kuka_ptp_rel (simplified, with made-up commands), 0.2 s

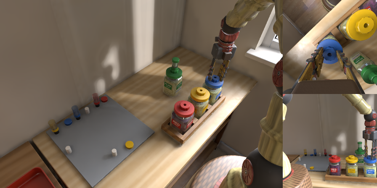R joints 53 23 30 81 0 47 165, 403 -496 195, 0 1 -100, 61 79 0, 41. Torso joints 338. Base. Camera 101 336 854, 51 -51 -70, -71 -70 -1

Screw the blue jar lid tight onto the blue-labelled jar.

GRIP(58.3)
